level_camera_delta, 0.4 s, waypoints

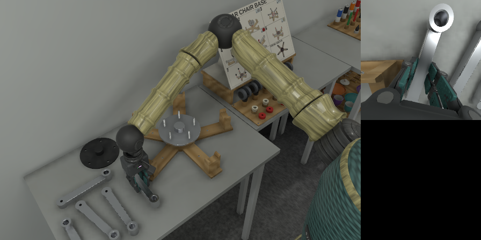R -191 1004 691, -1 100 -1, -80 -1 -60, 28. Camera 1033, -3 71 70, 100 4 0

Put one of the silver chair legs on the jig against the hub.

R504432502500501500489
